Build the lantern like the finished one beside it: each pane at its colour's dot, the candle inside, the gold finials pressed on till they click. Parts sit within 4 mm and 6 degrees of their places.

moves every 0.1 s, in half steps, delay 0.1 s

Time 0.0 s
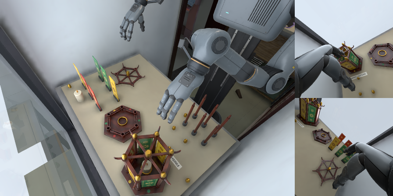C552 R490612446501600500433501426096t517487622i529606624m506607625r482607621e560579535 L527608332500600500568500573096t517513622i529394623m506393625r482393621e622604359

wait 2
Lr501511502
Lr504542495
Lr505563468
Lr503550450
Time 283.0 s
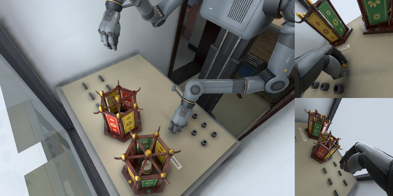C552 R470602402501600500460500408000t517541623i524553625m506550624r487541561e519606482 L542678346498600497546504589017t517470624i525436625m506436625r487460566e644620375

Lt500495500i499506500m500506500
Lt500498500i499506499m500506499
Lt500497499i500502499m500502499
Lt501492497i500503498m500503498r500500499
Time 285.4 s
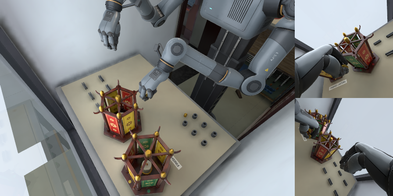C552 R470602402501600500460500408000t517541623i524553625m506550624r487541561e519606482 L504628360496600497575505566008t517466623i524443625m506442624r487458557e609613364

L447468521500518502500e455464473
L467496511500514502500e478476477
L485514504500510502500
L496516501
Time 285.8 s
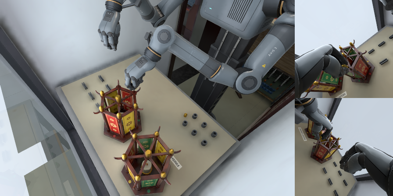C552 R470602402501600500460500408000t517541623i524553625m506550624r487541561e519606482 L493621364495600497583505556008t517466623i524443625m506442624r487458557e598605358

L500508500500502500500
L500504500
Lt502488496m500505498r500499499
hold
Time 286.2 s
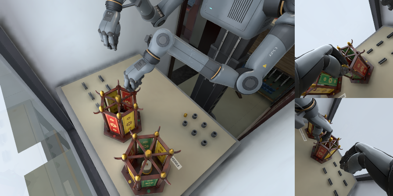C552 R470602402501600500460500408000t517541623i524553625m506550624r487541561e519606482 L492623364495600497584505554008t517466623i524443625m506442624r487458557e599605358

hold
L502502500
L500506502
L500508502498500500500
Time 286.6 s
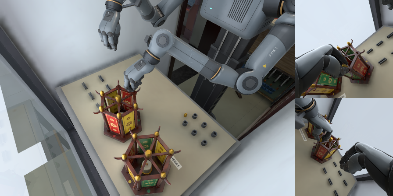C552 R470602402501600500460500408000t517541623i524553625m506550624r487541561e519606482 L492623364495600497584505554007t517466623i524442625m506442624r486457556e599605358

L500510500
L500510500
L500510500
L502510500
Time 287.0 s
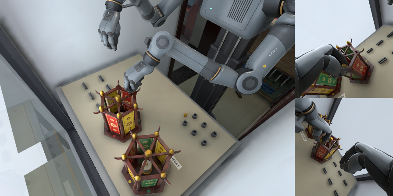C552 R470602402501600500460500408000t517541623i524553625m506550624r487541561e519606482 L492625364495600497584506554007t517466623i524442625m506442624r486457556e599606358

L502510500
L500510500
L500510500
L500508500
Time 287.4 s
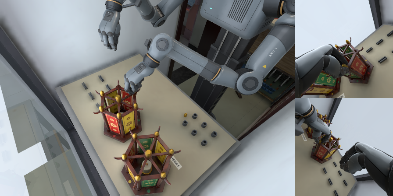C552 R470602402501600500460500408000t517541623i524553625m506550624r487541561e519606482 L492628364495600497584506554007t517466623i524442625m506442624r486457556e600606358

hold
hold
L500500500
hold
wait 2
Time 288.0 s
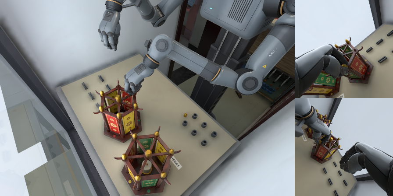C552 R470602402501600500460500408000t517541623i524553625m506550624r487541561e519606482 L492628364495600497584506554007t517466623i524442625m506442624r486457556e600606358

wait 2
Lt501495499i500503499m500503499
Lt499500500i500501500m500501500
Lt500501500i500499500m500499500
Lt500501500i500498500m500498500
Lt500501500i500497500m500497500
Lt500502500i500497500m500497500
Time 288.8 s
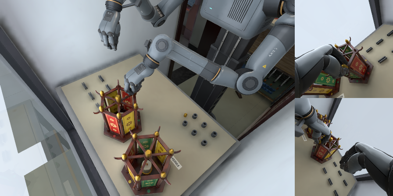C552 R470602402501600500460500408000t517541623i524553625m506550624r487541561e519606482 L492628364495600497584506554011t517468623i525441625m506440625r486457556e600606358

Lt500503500i500497500m500497500
Li500496500m500497500r500501502
Lt500501500r500501505
Lr500501505
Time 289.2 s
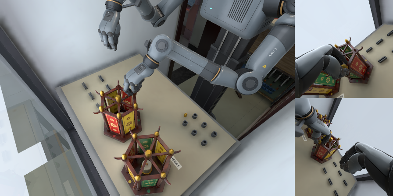C552 R470602402501600500460500408000t517541623i524553625m506550624r487541561e519606482 L492628364495600497584506554018t517471623i525436625m506436625r486458557e600606358

L500494500r500501505
L500482500r500501505
L502476500t500499500i500502500m500501500r500501505
L504480497t501494499i500504499m500504499r500501502
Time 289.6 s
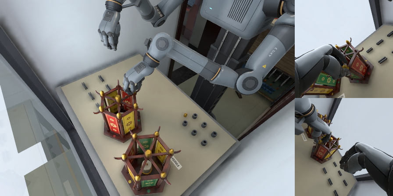C552 R470602402501600500460500408000t517541623i524553625m506550624r487541561e519606482 L492626364495600497584506554019t517471623i525435625m506435625r487459564e600606358

L502486498t500499500i500503500m500503500r500501502
Lt500497499i500503499m500502499r500500501
L500498500t501490497i500506498m500505498r500500498
Lt500498501i500503500m500503500r500499500
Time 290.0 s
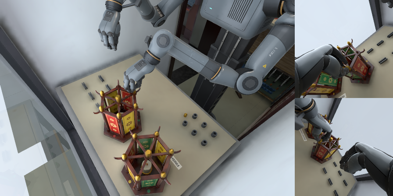C552 R470602402501600500460500408000t517541623i524553625m506550624r487541561e519606482 L492623364495600497584506554011t517467623i525440624m506439624r487460567e599605358

Li500502501m500503501r500500501
Lt499501502i500501501m500503501
Lt500497500i500504500m500504500
Lt500495500i500505500m500505500
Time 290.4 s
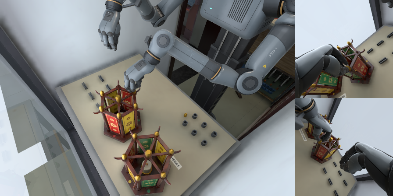C552 R470602402501600500460500408000t517541623i524553625m506550624r487541561e519606482 L492623364495600497584506554005t517464624i524443625m506443624r487460567e599605358

Lt500495500i500505500m500505500
Lt500496500
Lt500494498i500503499m500503499r500500499
L500502500t502486495i499508497m500506497r500500497
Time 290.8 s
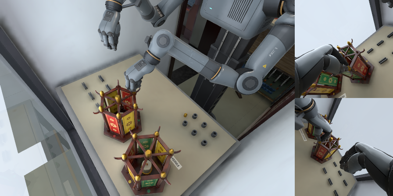C552 R470602402501600500460500408000t517541623i524553625m506550624r487541561e519606482 L492623364495600497584506554000t517460624i524447625m506449625r487460567e599605358

L502510500t502484494i499509497m500507496
L502520498t501490496i500506498m500505498r500500497
L502528498t501496499i500503499m500501500r500500497
L503536495r500500497
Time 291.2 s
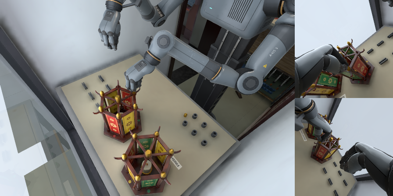C552 R470602402500600500460500408000t517541623i524553625m506550624r487541561e519606482 L492624364494600496584507554000t517456623i524449625m506451623r487460563e600606358

L503544495501500496500r500499498
L503550495
L503550495r500500501
hold
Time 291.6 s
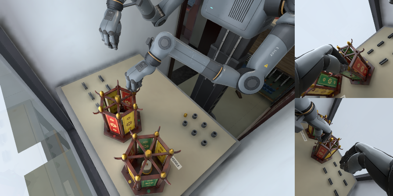C552 R471601402500600500460500408000t517541623i524553625m506550624r487541561e520606482 L492625364492600496584509554000t518456623i524445626m506452622r487459561e600606358

hold
L501546494m500499501
hold
L501542494
L499524496
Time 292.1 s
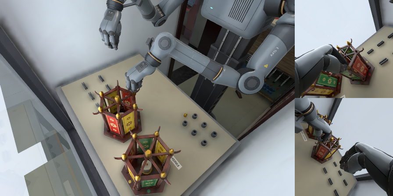C552 R471601402500600500460500408000t517541623i524553625m506550624r487541561e520606482 L492625364492600496584509554000t518456623i524444626m506453622r487459562e601606358

R491504497 L498500500t499497499i500506498
R483502509 L498482500t500499500i500502500m500499500
R476500526 L500464500t501500500i500499500m500500499
R467500548 L502440502500500502500t500506500i501495499m500493500r500500502
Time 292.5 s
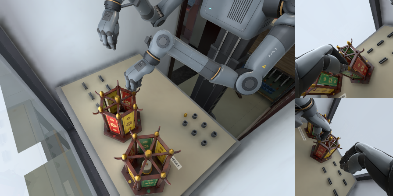C552 R468602403501600500460501408000t517541623i524553625m506550624r487541561e519606483 L492623364495600497584506554000t518457623i524445626m506451623r487459562e599606358

R461500561 L503426504499500504500t499511500i501494498m500488501r500500503e480480489
R464500552 L500422502i501493499m500489502r500500503
R473500535 L500426498498500502500t499502500i500499499m500498501r500500503
R484502515 L500442498t499504500i500497500m500496501
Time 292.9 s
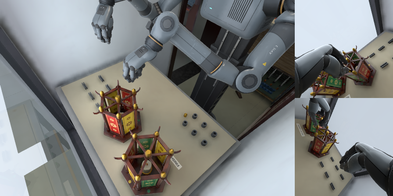C552 R460602415501600500460500408000t517541623i524553625m506550624r487541561e519605488 L492607364493600496584508554011t517467623i525439625m506440624r487459565e595602356

R496502503 L502460498t499509500i501492500m500491500
L502478500t500509500
Lm500494500
hold
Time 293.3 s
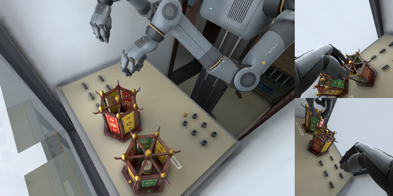C552 R459602416501600500460500408000t517541623i524553625m506550624r487541561e518604489 L492599364492600496584509554026t517474623i525432625m506432624r487459567e592599356

hold
hold
hold
hold
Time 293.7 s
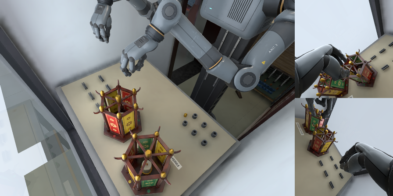C552 R459602416501600500460500408000t517541623i524553625m506550624r487541561e518604489 L492599364493600496584509554028t517475623i526431625m506431624r487459567e592599356

L502502500
L506510497500502500500
L511528494502504498500
L522548488503504495500e533526505
L534566484505506493500e546536511
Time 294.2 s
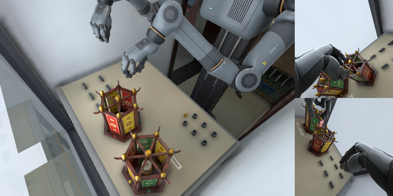C552 R459602416501600500460500408000t517541623i524553625m506550624r487541561e518604489 L494602363493600496585508553028t517475623i526431625m506431624r487459567e594601356

L544582485505508493500e561542513
L556596485505508491500e574546517
L569604485504510489500e583546525
L579610489506510489500e594544532
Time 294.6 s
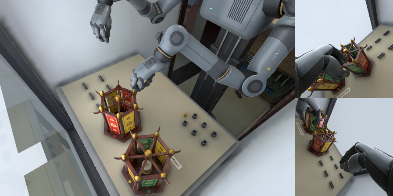C552 R459602416501600500460500408000t517541623i524553625m506550624r487541561e518605489 L503620360499600500588501548028t517475623i526431625m506431624r487459567e607610359

L588612494506510489500e601538537
L597608499504510489500e604532540
L602602504505510491500e604524544
L603594508505510491500e603514546
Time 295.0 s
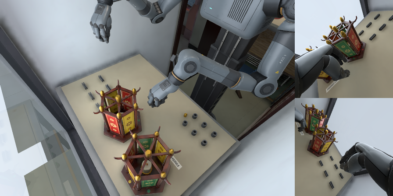C552 R459602416501600500460500408000t517541623i524553625m506550624r487541561e518604489 L522644359507600504591492541028t517475623i526431625m506431624r487459567e628618367

L601582512503510491500e595504548
L596570515503508491500e586496545
L586558517503508491500e573492541
L573546515501506492500e560490535
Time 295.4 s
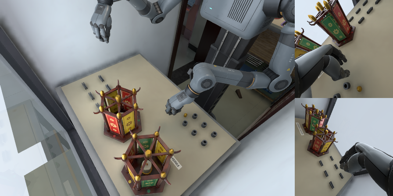C552 R459602416501600500460500408000t517541623i524553625m506550624r487541561e518604489 L545662362513599507593486534028t517475623i526431625m506431624r487459567e650619377

L559534513501504494500e547490529
L542522511501504496500e533492519
L523512506e520496511
hold
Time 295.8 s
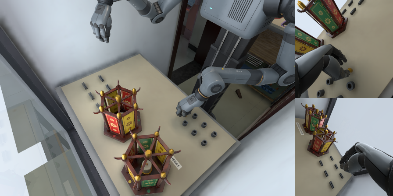C552 R459602416501600500460500408000t517541623i524553625m506550624r487541561e518604489 L558670365517598507594481530028t517475623i526431625m506431624r487459567e660617384

hold
L500500500
hold
L500502500t500497500i500504500m500502500
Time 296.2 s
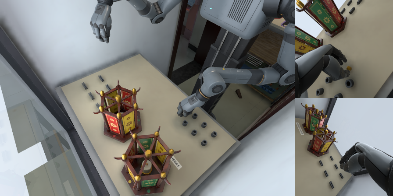C552 R459602416501600500460500408000t517541623i524553625m506550624r487541561e518605489 L559670365518598507594481530028t517475623i526431625m506431624r487459567e661617384

L502516502i500502500m500501500
L504528501t500493499i500504499m500503499r500500498
L502532502500500502500t500501500i500501500m500500501r500501500
L502530500t500497500i500503500m500502500r500500499
